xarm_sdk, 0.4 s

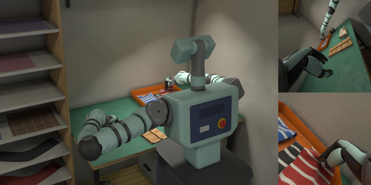R 774 -329 52, 31 1 -95, 95 2 31, 0, tips 13 27 104, 17 39 104, 2 37 105. L 325 287 142, 18 -25 -95, -56 77 -31, 30, tips 13 -18 105, 18 -60 106, 4 -60 105. Base. Camera -900 845 1013, 78 -44 -44, -48 -87 2
right.set_servo_cartesian([774.4, -328.8, 52.1, 161.8, -0.3, 91.3])
right.set_gripper_position(0)
right.move_thumb(12.7, 27.3, 104.0)
right.move_index(16.5, 39.4, 104.5)
right.move_middle(2.5, 37.1, 104.9)
left.set_servo_cartesian([325.3, 286.6, 141.6, -162.1, 0.0, -143.9])
left.set_gripper_position(314)
left.move_thumb(12.6, -18.1, 104.9)
left.move_index(17.7, -60.5, 105.5)
left.move_middle(3.5, -60.5, 105.3)
base.move(0.0, 0.0, 0.0)

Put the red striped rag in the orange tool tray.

right.set_servo_cartesian([780.9, -328.8, 43.1, 157.4, -0.2, 91.0])
right.move_thumb(15.0, 44.3, 97.8)
right.move_index(16.3, 27.3, 98.5)
right.move_middle(4.4, 31.2, 101.3)
left.move_thumb(12.6, -18.2, 104.9)
left.move_index(17.7, -60.4, 105.6)
left.move_middle(3.8, -60.8, 105.7)
